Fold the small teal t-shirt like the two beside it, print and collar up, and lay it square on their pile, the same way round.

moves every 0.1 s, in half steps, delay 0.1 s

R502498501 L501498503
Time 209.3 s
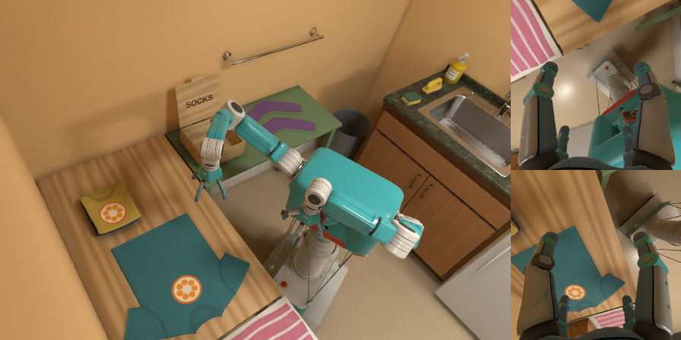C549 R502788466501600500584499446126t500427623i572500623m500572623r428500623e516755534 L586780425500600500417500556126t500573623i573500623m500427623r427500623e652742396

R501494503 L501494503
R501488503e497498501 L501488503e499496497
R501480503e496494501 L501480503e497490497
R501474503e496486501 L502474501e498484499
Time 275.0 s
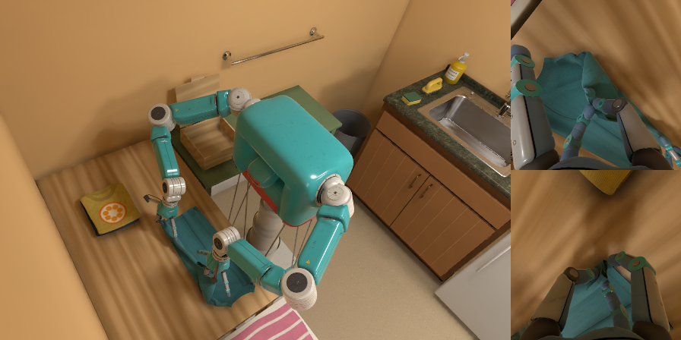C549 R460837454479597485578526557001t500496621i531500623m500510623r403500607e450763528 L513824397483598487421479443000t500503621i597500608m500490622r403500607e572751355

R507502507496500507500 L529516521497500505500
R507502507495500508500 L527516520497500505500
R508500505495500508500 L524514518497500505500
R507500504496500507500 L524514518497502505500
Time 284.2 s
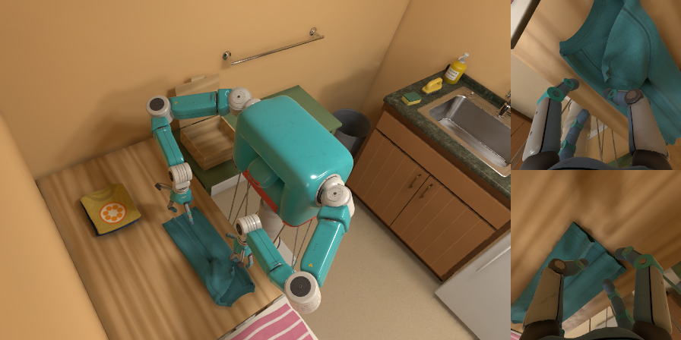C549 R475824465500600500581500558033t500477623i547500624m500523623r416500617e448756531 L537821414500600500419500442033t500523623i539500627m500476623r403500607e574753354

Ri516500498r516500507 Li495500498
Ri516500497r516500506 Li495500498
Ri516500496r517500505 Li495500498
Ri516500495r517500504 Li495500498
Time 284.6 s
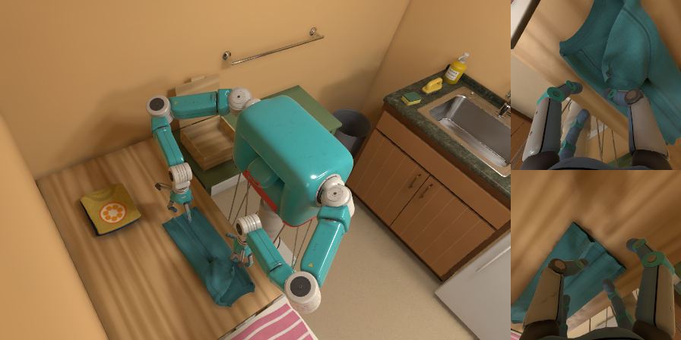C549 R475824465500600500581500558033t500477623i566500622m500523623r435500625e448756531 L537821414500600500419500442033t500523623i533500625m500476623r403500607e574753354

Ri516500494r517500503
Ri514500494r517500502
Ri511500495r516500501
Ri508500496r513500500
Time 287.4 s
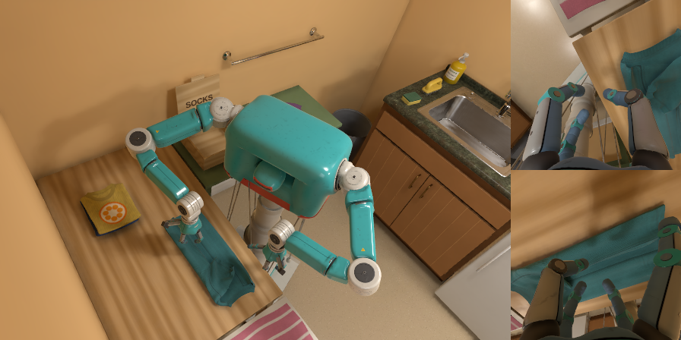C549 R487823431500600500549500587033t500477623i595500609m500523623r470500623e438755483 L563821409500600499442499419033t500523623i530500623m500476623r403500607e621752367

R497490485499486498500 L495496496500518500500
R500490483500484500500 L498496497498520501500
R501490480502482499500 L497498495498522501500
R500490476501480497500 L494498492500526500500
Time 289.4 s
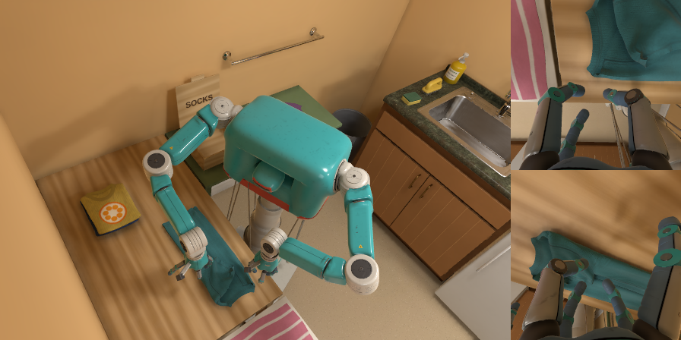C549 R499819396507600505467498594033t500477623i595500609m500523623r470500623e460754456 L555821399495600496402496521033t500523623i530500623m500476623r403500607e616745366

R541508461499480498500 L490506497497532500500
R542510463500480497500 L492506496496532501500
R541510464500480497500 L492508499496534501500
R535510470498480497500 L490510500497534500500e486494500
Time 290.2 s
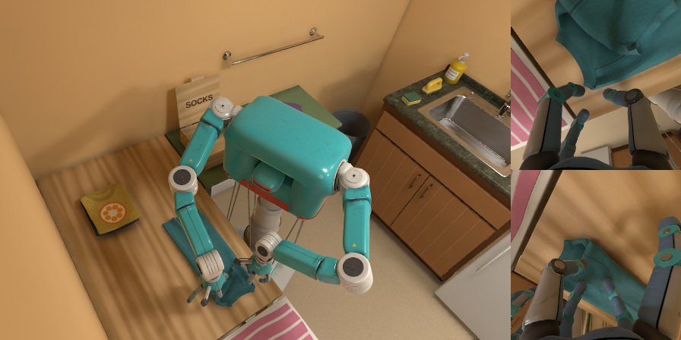C549 R514825383509599507444499583033t500477623i595500609m500523623r470500623e482758445 L550827398493600495424498565033t500523623i530500623m500476623r403500607e611745367

R514514495498498501500 L493512500497524500500
R512514496 L494510502497520500500
R512514499500498500500 L496508501498516501500
R509512499 L496506501498514501500
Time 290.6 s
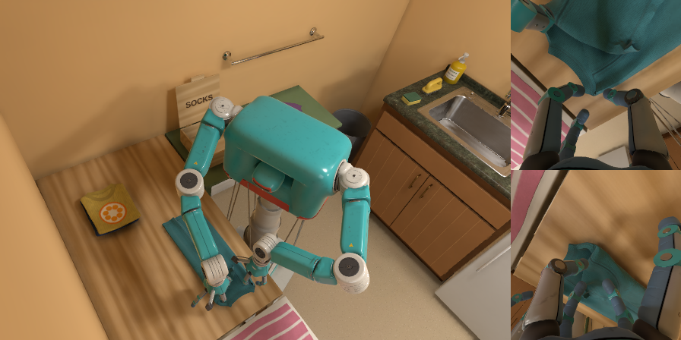C549 R517829382508599506442500582033t500477623i595500609m500523623r470500623e487760444 L549830398492600494435499576033t500523623i530500623m500476623r403500607e609746367

R507510500 L496504501498512501500
R506506501 L497502502498510501500
R504504502 L498502501500508500500
hold
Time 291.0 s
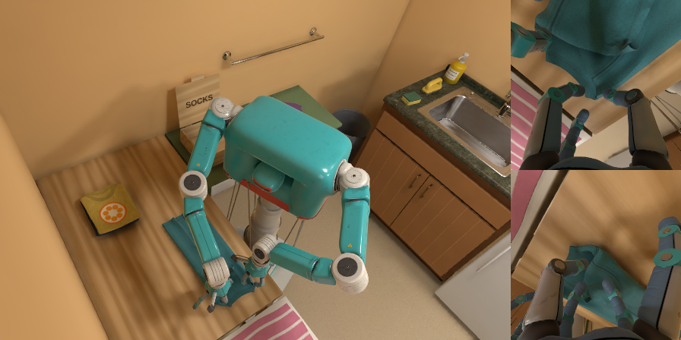C549 R518831381508599506442500582033t500477623i595500609m500523623r470500623e489761444 L548831398491599494441500581033t500523623i530500623m500476623r403500607e609746367

hold
hold
R501500502 L501500502
R501506502 L501506502
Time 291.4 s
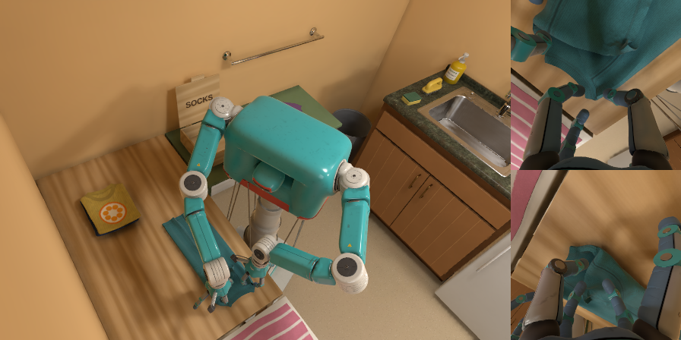C549 R518831381508599506442500582033t500477623i595500609m500523623r470500623e489761444 L548831398491599494442500581033t500523623i530500623m500476623r403500607e609746367

R500512500 L501514502
R502516499 L501518502
R502520499 L500520503
R500522500 L500520503
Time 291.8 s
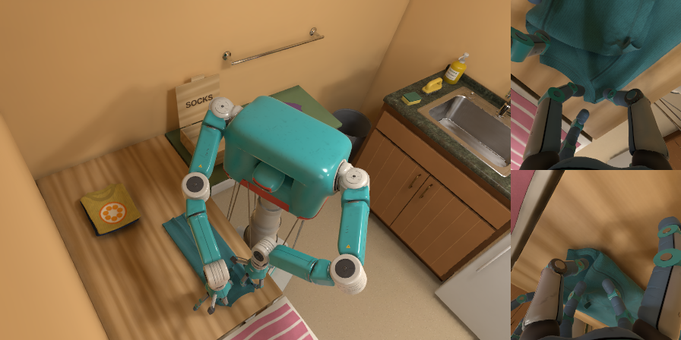C549 R518835381508599506442500582033t500477623i595500609m500523623r470500623e492763444 L547835398491599494442500581033t500523623i530500623m500476623r403500607e608749368

R501522502 L500520503
R503520500 L501520502
R503518500 L500520500
R500516500 L500520500
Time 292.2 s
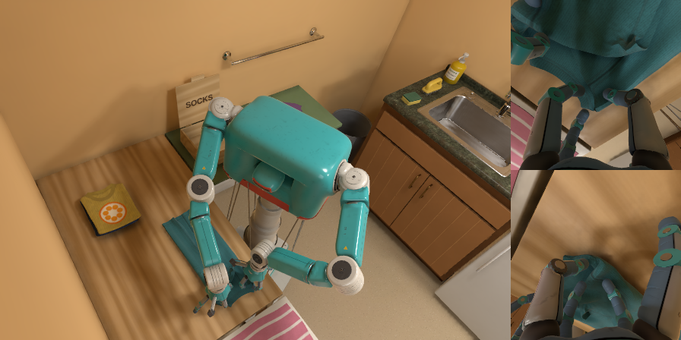C549 R518840381508599506442500582033t500477623i595500609m500523623r470500623e496765444 L547841398491599494441500581033t500523623i530500623m500476623r403500607e607753368

R501508502 L500514503
R501500502 L500508503
hold
L501500502
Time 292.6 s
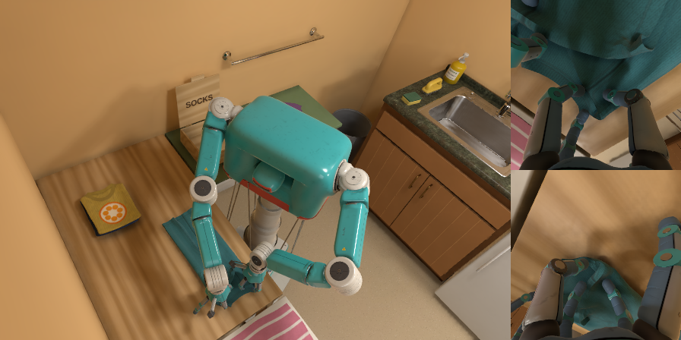C549 R518842381508599506442500581033t500477623i595500609m500523623r470500623e498766444 L547843398491599494442500581032t500522623i530500623m500476623r403500607e607755369

hold
hold
R503500500496500505500
R503502500493500507500
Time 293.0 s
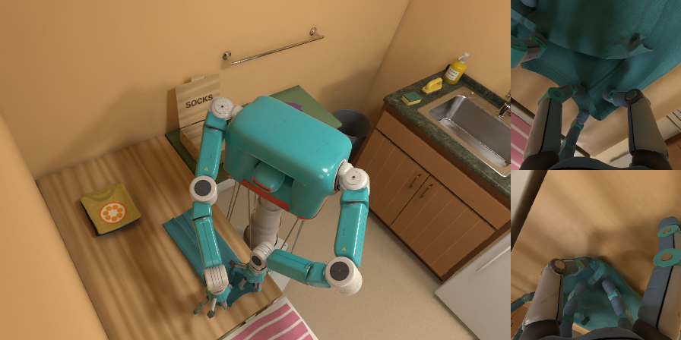C549 R518842380507600505442500581033t500477623i595500609m500523623r470500623e497766445 L547843398491599494442499581032t500522623i530500623m500476623r403500607e607755369

R503504500495500506500
R501504502 L502502499
hold
hold
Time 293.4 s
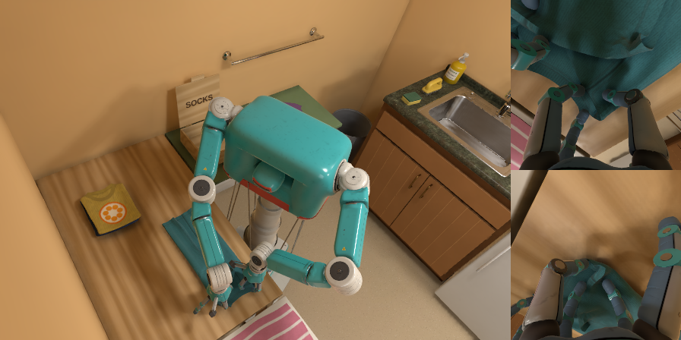C549 R518843380504600503442500582033t500477623i595500609m500523623r470500623e496766445 L547843398491599494442499581032t500522623i530500623m500477623r403500607e607755369

Rt500508500m500493501 L502500499499500498500
Rt500513499m500492500
Rt500514498m500491499 L501502502
Rt500516496m500490498
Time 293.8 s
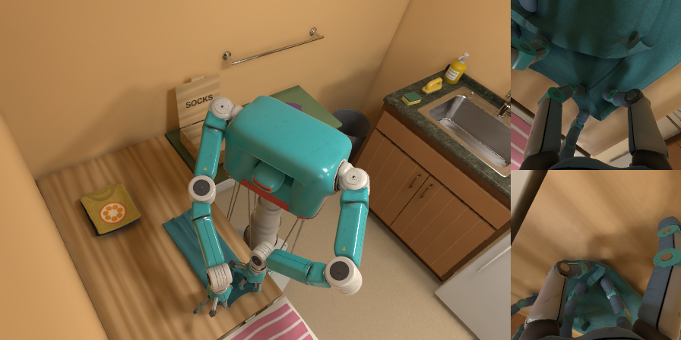C549 R518842381504600503442500582017t500487623i595500609m500518623r470500623e496766445 L547843398491599494442500581032t500522622i530500623m500477623r403500607e607755369

Rt500515495m500489497
Rm500489497
Rm500489496
Rm500489496
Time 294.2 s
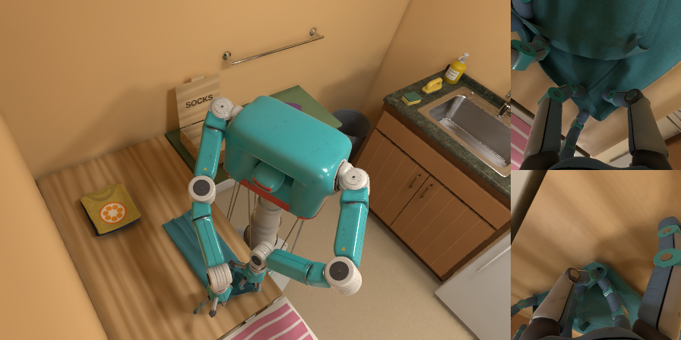C549 R518843381504600503442500582000t500498620i595500609m500512622r470500623e496766445 L547843398491599494442500581032t500521622i530500623m500476623r403500607e607755369

Rm500488495
hold
Rm500488494
Rm500487494
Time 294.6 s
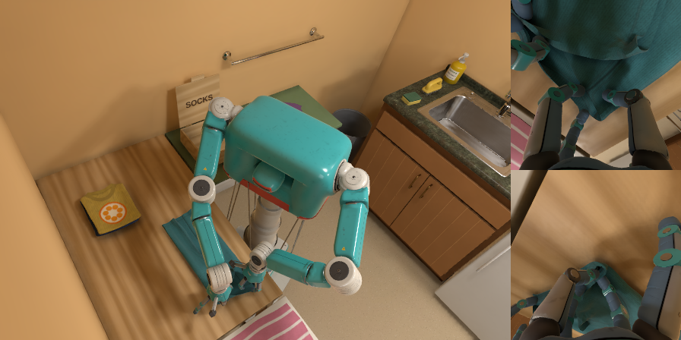C549 R518843381504600503442500582000t500497621i595500609m500511623r470500623e496766445 L547843398491599494442500581032t500521622i530500623m500476623r403500607e607755369

Lt500493501m500508501
Lt500487500m500509500
Lt500487499m500509499
L503502498t500484495m500512496
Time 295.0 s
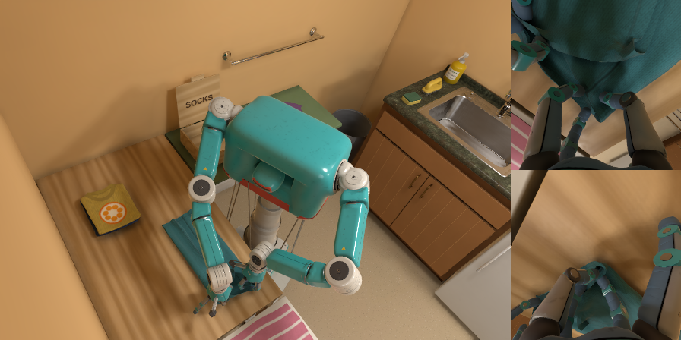C549 R518843381504600503442500582000t500497621i595500609m500510623r470500623e496766445 L547843398491599494442500581015t500512623i530500623m500483624r403500607e607755369

Lt500486495m500512496
Lm500511496
Lm500511496
Lm500512495
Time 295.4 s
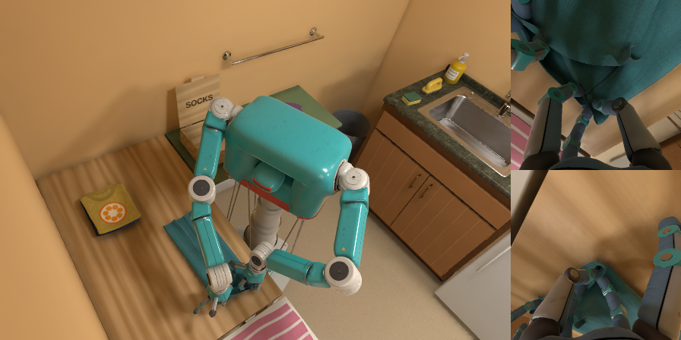C549 R518843380504600503442500582000t500497621i595500609m500510623r470500623e496766445 L547843398492599494442500581001t500503621i530500623m500489622r403500607e607755369

hold
Lm500513494
hold
hold
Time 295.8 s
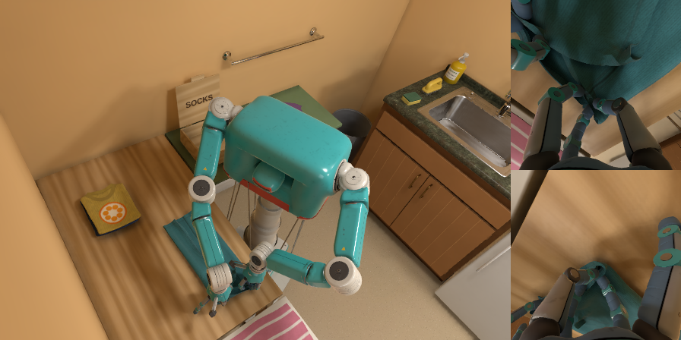C549 R518843380504600503442500582000t500497621i595500609m500510623r470500623e496766445 L547843398492599494442500581000t500504621i530500623m500490623r403500607e607755369

R501498502 L500496503
R498494504 L499492506
R496486505 L497486507
R496480508 L496478508
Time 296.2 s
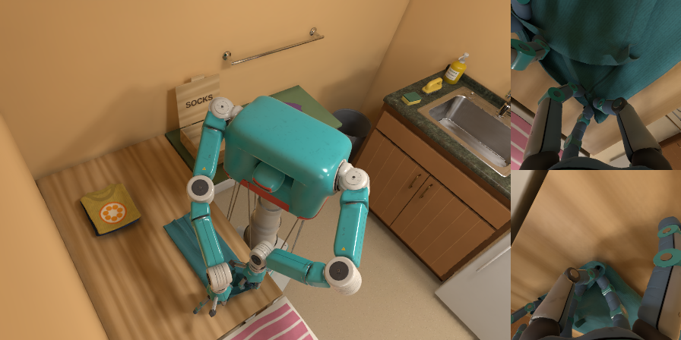C549 R518842381504600503442500581000t500497621i595500609m500510623r470500623e494766445 L547842399492599494442500581000t500504621i530500623m500490623r403500607e606754369

R492474510 L492474510
R491472511 L491470511
R489468512 L489466515502500499500e486478500
R489464515 L488464518e480474502
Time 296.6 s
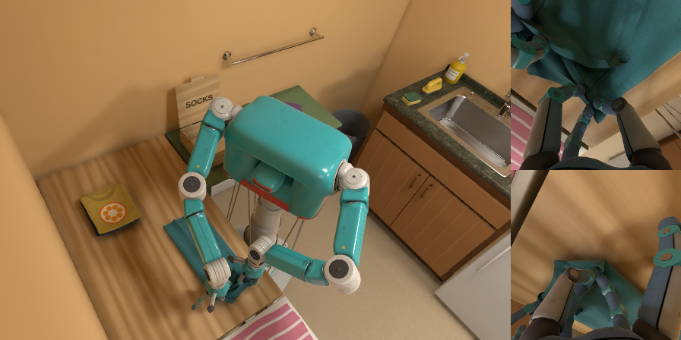C549 R516836383504600503442500581000t500497621i595500609m500510623r470500623e486763446 L545836401492600494442500581000t500504621i530500623m500490623r403500607e604751369

R487464519 L488464521500500497500e478478503
R485468520 L484464523e481486504
R485468520 L482466523502500499500e479486505
R483468521500498497500 L482468523
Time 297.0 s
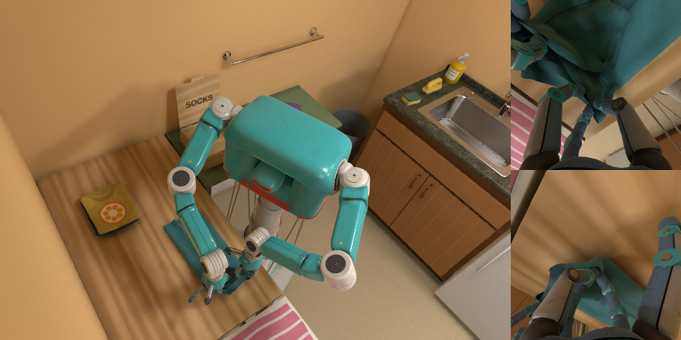C549 R513829388504600503442500582000t500497621i595500609m500510623r470500623e477759448 L541829405493600495442500581000t500504621i530500623m500490623r403500607e600746370

R483470524 L483470524
R483472524 L482470527502500499500
R483472524502500499500 L481470528
R481472525 L479470529500500497500
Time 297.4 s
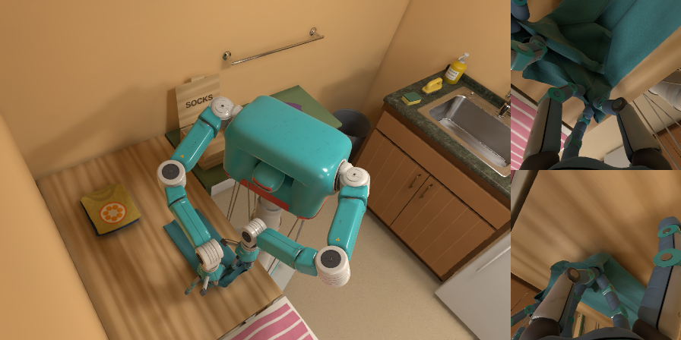C549 R509824393506600504442500581000t500497621i595500609m500510623r470500623e468756451 L537823411494600496442500581000t500504621i530500623m500490623r403500607e594744371

R480474527502500499500 L479472529
R480474527 L479474529
R482474527 L479472529
R482476527502500499500 L481474528502500499500
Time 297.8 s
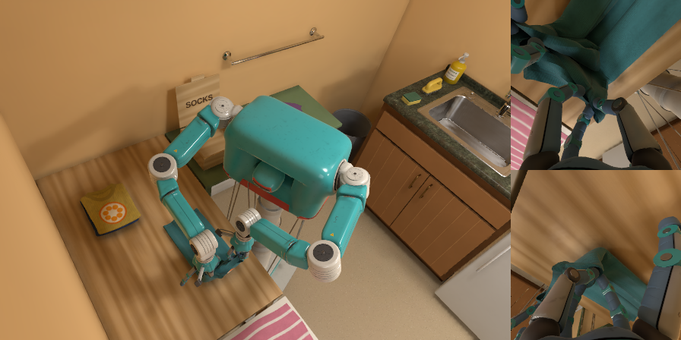C549 R504819399507600505442500581000t500497621i595500609m500510623r470500623e461753455 L532817417495600496442500581000t500504621i530500623m500490623r403500607e588741374

R480476527 L479474529
R480476527 L479474529
R481476528 L479476529
R481478528 L479476529502500499500
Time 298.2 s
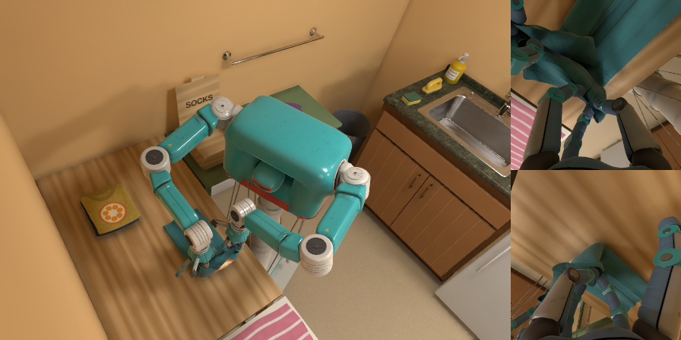C549 R500814404507600506442500581000t500497621i595500609m500510623r470500623e454750460 L528812423496600497442500581000t500504621i530500623m500490623r403500607e582739378

R481480528 L479476529
R481480528502500499500 L479476529
R481480525 L480478527
R483482521 L483482524
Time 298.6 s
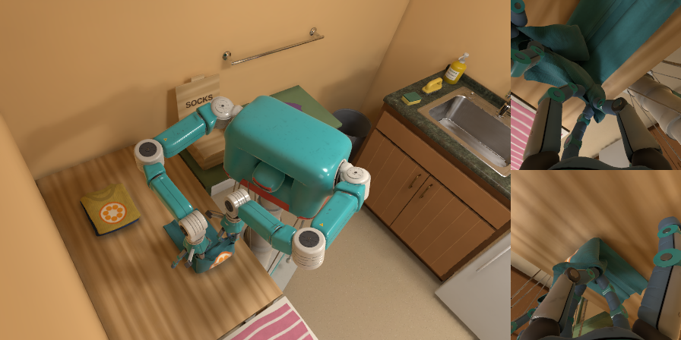C549 R495810410508599506442500581000t500497621i595500609m500510623r470500623e449748465 L523807429497600498442500581000t500504621i530500623m500490623r403500607e576737382

R488486518 L488486521
R491490516m500488493 L490488517
R492492513 L492490513
R494492509 L494492509
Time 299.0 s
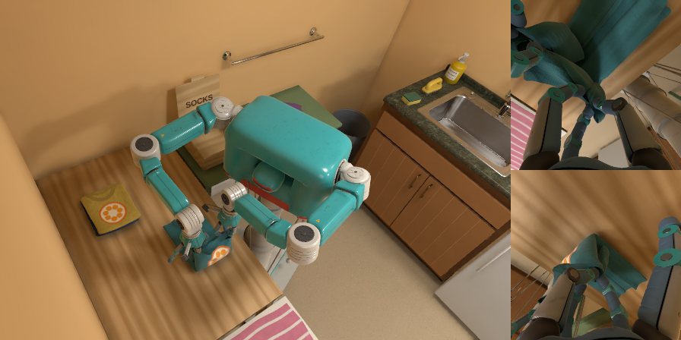C549 R493808413508599506442499581000t500497621i595500609m500510623r470500623e446746468 L520805433497600498442500581000t500504621i530500623m500490623r403500607e573736384

hold
hold
hold
R501498502499500498500
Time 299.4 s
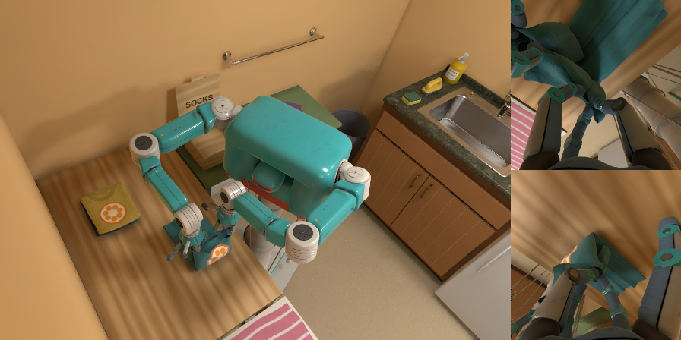C549 R493808414508599506442499581000t500497621i595500609m500510623r470500623e446746468 L520805433497600498442500581000t500504621i530500623m500490623r403500607e572736385

hold
hold
hold
hold
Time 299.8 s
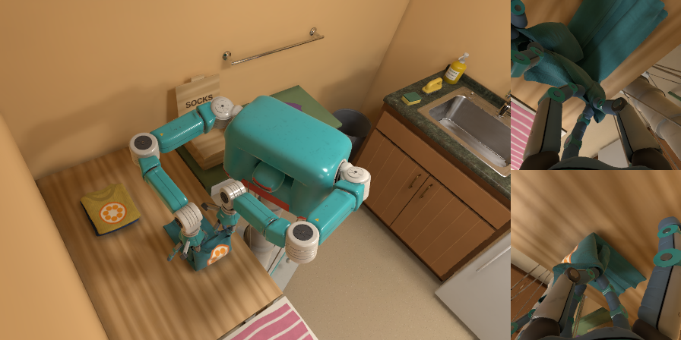C549 R493808414509599506442500581000t500497621i595500609m500510623r470500623e445746469 L520805433497600498442500581000t500504621i530500623m500490623r403500607e572736385

hold
hold
R503496500 B500500498
R504496499500498500500 L503496500 B500500496
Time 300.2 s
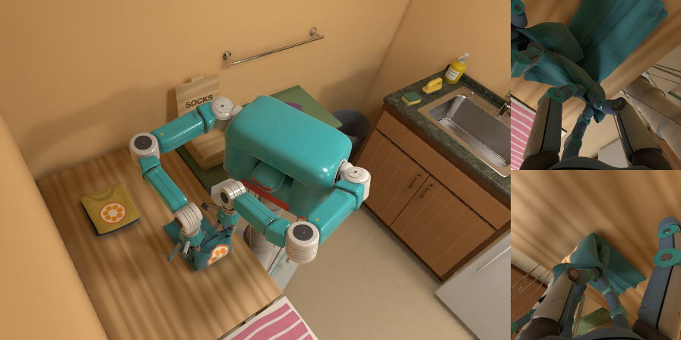C549 R493808414509599506442500581000t500497621i595500609m500510623r470500623e445746468 L520805433497600498442500581000t500504621i530500623m500490623r403500607e572736385

R503496498 B500500493
R503498498 L503498500500498500500 B500500490
R504498499 L506498501 B500500488
R508496497500498500500 L506498498499498498500 B500499487
